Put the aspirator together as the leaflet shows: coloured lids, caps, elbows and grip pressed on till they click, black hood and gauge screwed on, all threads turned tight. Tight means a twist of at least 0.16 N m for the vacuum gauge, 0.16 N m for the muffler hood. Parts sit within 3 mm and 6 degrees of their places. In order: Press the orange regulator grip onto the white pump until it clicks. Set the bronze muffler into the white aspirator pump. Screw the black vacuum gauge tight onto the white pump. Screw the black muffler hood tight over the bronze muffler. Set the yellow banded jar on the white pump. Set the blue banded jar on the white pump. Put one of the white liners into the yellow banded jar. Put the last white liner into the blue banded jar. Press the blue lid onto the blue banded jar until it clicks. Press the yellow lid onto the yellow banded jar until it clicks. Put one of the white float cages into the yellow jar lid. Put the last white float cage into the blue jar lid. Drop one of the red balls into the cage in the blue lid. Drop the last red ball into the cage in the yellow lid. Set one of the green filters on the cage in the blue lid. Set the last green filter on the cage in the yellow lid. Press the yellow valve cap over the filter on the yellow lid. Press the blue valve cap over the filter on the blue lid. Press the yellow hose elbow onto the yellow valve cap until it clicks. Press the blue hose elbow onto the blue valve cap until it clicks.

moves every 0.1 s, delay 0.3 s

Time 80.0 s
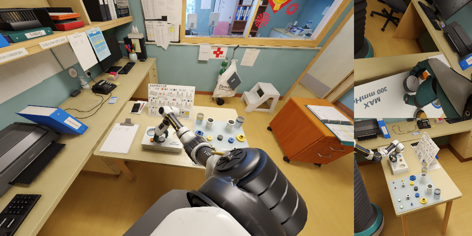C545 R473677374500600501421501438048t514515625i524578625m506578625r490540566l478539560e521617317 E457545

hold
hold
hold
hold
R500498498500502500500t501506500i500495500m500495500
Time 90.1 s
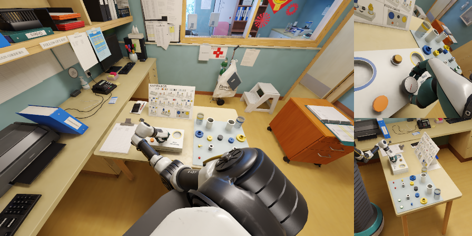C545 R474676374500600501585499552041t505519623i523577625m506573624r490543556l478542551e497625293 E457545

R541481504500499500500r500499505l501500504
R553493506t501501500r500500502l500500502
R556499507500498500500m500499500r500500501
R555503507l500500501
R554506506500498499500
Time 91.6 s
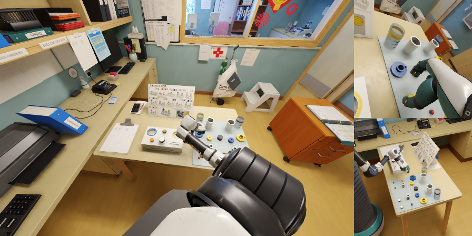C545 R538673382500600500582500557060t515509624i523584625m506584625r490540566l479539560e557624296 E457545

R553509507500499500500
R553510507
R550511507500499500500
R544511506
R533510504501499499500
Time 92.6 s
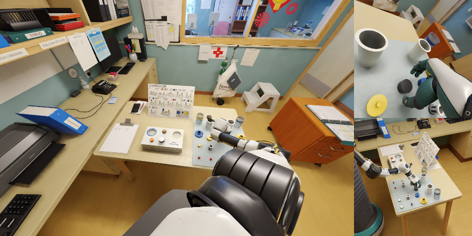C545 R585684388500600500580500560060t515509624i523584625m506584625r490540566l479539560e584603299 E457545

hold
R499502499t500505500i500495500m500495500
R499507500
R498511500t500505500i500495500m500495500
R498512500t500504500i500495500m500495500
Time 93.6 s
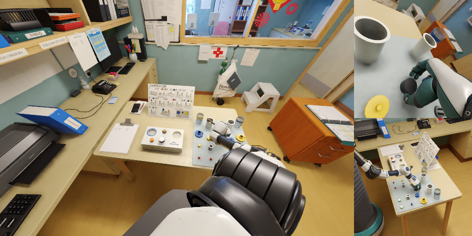C545 R586692388500600500580500560044t515516624i523576625m506576625r490540566l479539560e578609299 E457545

Rt500501500i500495500m500495500
Rt500504499i500498499m500498499
Rt501512498i500496499m500495498r500500498l500500498
Rt501521496i499493498m500493497r500500497
R499497499t502521495i499491498m500491497l501500497
R499492499t501521495i499489497m500490496r500500497
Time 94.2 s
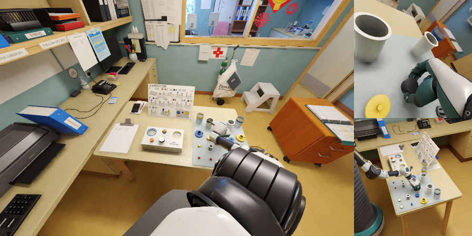C545 R586693388500600500580500560037t515518625i524570626m506570626r490540566l479539560e576611299 E457545

R498484500t501514497i499492498m500492497r500500497l501501498
R490473500500498500500m500492498l501501498
R481466498500496499500i499493499r500500497l500500498
R466467496500493500500t501516497i499492499l500500498
R454472494499490500500t501518496i499491498m500491497r500501497l500500498
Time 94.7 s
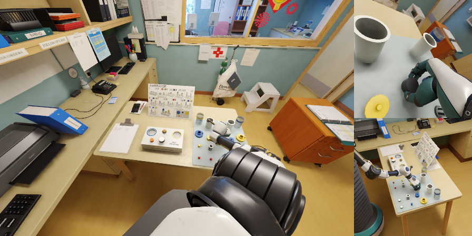C545 R585690388500600500580500560034t515521624i524570625m506570625r490540562l479540556e579609299 E457545

R447479494499488500500t501519496i499490498m500490497l500501498
R445483495500488500500t502521495m499489496r500501498l500501498
R444487495500488500500r500501498
R444488495500488500500t501514497i499493498m500492497l500501498
R444489495499488500500m500493498r499501499
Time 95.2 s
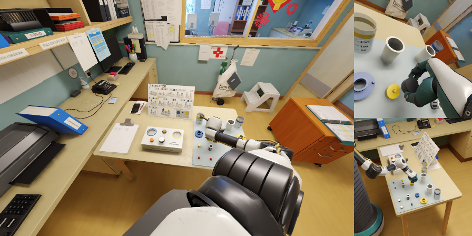C545 R568676387501600500571499570034t515521624i524569625m507570625r490541558l479540553e585602299 E457545

R444489495500488500500r499502499
R444489495500489500500
R444489494500489500500
R443489495500488500500
R443490494500488500500
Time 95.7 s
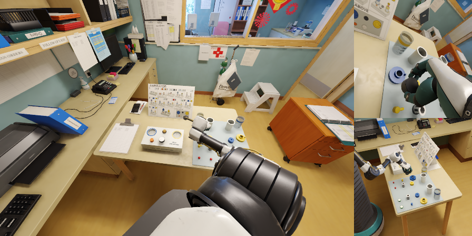C545 R543671385501600500557500582034t515520624i524569625m506570625r490542556l478542551e572616296 E457545

R444491494500488500500
R444491494500488500500
R448494495500490501500
R454496496500493501500
R467501497500496500500
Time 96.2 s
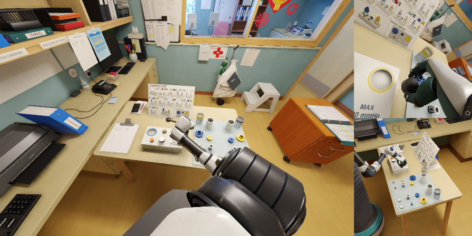C545 R513666382501600500537500593034t515520624i524569625m506570625r490543555l478542550e548629292 E457545

R479503497500498500500
R491503498
hold
R500499499
Rt502515497i498493499
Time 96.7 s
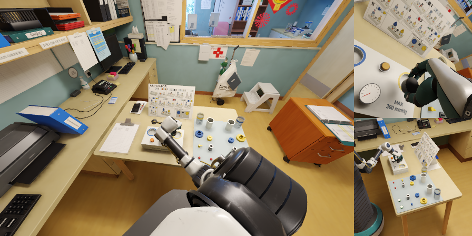C545 R494665381501600500526500596034t515520624i524569625m506570625r490543555l478542550e529632290 E457545

hold
hold
hold
hold
R501499500
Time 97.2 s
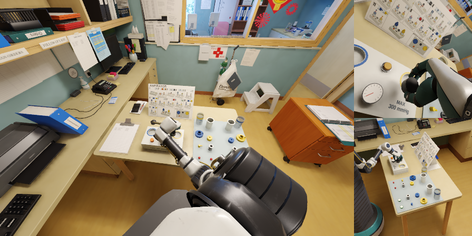C545 R492666381500600500526500597034t516520624i523570626m506570625r490543555l478542550e528632290 E457545

hold
hold
hold
B501499501
B506493511
B514482527
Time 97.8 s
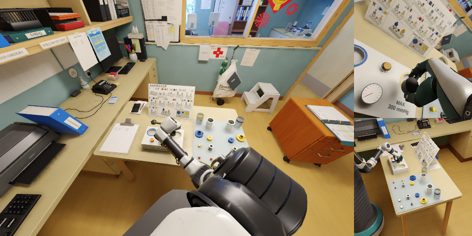C545 R493666381500600500526500596034t516520624i523570626m506570625r490543555l478542550e529632290 E457545

R499500502 B522473541
B524471544
B519477534
B509488517
Rt500515497
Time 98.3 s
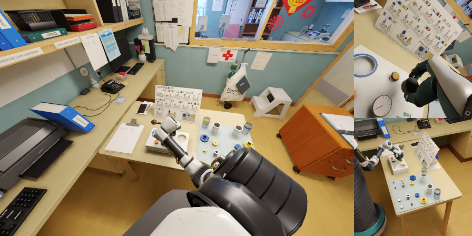C545 R493666383500600501526499596034t516520624i523570626m506570625r490543555l478542550e529632293 E457545

hold
hold
hold
hold
hold
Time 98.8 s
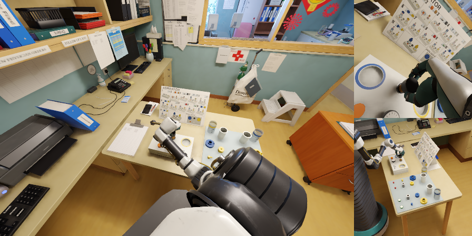C545 R492665380500600500526499596034t515520624i523570626m506570625r490543555l478542550e528633289 E457545

hold
hold
hold
R500498498
R500501499
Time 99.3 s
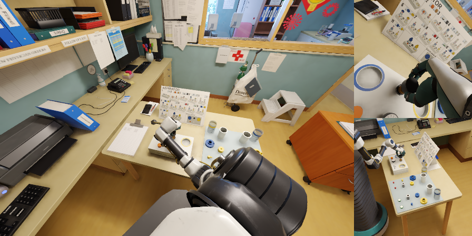C545 R493667381500600500526500596034t515520624i523570626m506570625r490543555l478542550e529632289 E457545

R500504499
R500507499
R500509498
R499509498
R499508498
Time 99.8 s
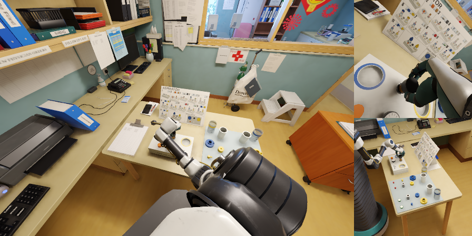C545 R493668381500600500526500596034t515520624i523570626m506570625r490543555l478542550e529632289 E457545

R500507499
R500507499
R500508499
R499509499
R499507499
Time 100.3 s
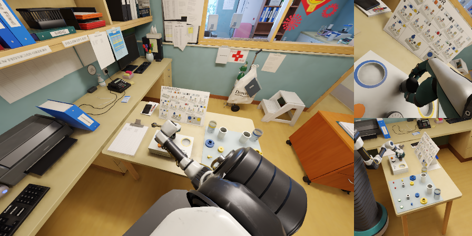C545 R493672381500600500526500597034t515520624i523570626m506570625r490543555l478542550e528633288 E457545

R500505499
Rt501516497i499492498
Rt501518496i499491497m500492497
Rt501520495i499490497m500491497
Rt501521495
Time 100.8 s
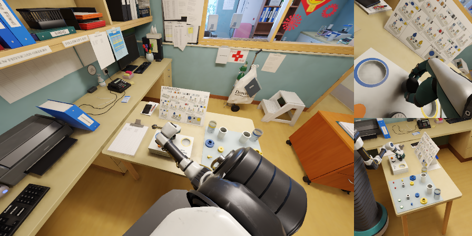C545 R493676381500600500526500596034t515520624i523569626m506570625r490543555l478542550e528633288 E457545

hold
R500500499500500500500
R500496499
R500494499
R500494499t502518496i499492498m500493498
Rt502515497i499494499m500494499
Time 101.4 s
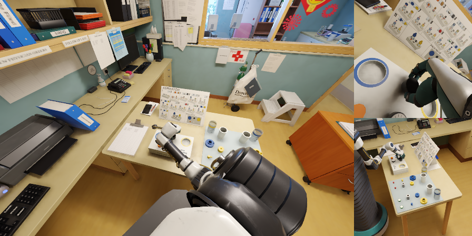C545 R493676381500600500526500596034t515520624i523569625m506569625r490543555l478542550e528633288 E457545

R500499499
R499501499
R499503500
R499503500
R500503499
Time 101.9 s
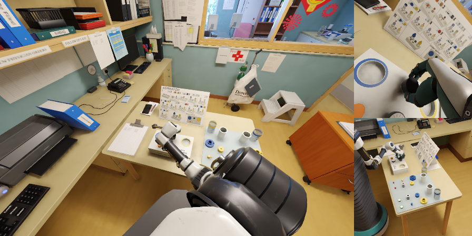C545 R493675381500600500526500596034t515520624i523570625m506570626r490543555l478542550e529633288 E457545

Rt501517496i499492498m500492497
Rt501519496i499491498m500491497
Rt501521495i499490497
R500502499
Ri499490498
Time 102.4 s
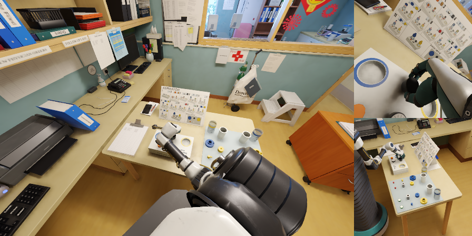C545 R493676381500600501526499597034t515520624i523569625m506570625r490543555l478542550e528633288 E457545

R500501499i499491498
R500498499
R500494499
R500486499
R499479499t501515497i499493498m500493498
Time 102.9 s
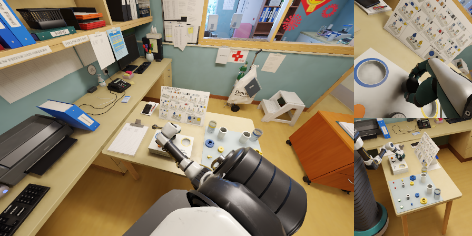C545 R493676381500600501526499597034t515520624i524569625m506569625r490543555l478542550e528633288 E457545

R499482499i499493499
hold
R500497499
hold
hold
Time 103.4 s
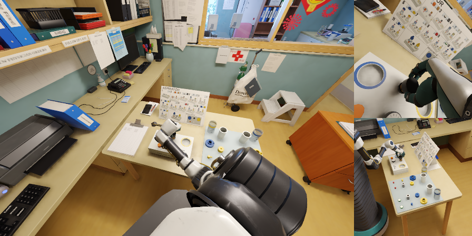C545 R493670381500600500526500596034t515520624i524569625m506570625r490543555l478542550e529633289 E457545

R499501499500501500500
R499503500
R499504500
R500505500
R500506499
R500506499
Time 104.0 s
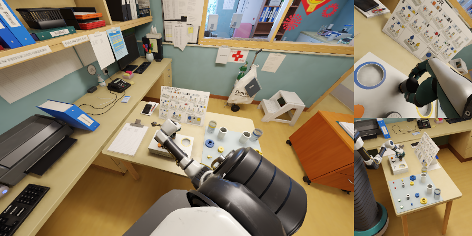C545 R493671381500600500527500596034t515520624i524569626m506570625r490543555l478542550e528633289 E457545

R499507499
R499508499
R500507499t502515497
R500505499
hold
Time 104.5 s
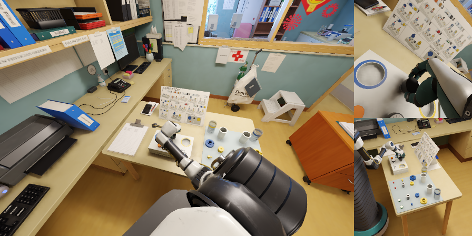C545 R493674381500600500527500596034t515520624i524569626m506570625r490543555l478542550e528633288 E457545

hold
hold
R500498499500508500500
R500499499500519500500
R499499499499534500500
